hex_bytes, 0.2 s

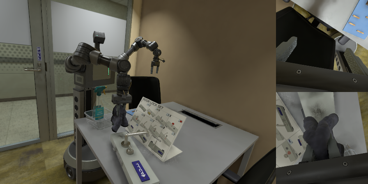R -70 368 814, 0 100 1, -90 0 -44, 22. L 196 182 1541, 0 100 0, -57 0 -82, 110. Base. Camera 1313, 3 26 97, 99 -10 0

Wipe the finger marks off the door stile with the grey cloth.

96F7D18ED8027FC85BE0E800800800800800800000800800800
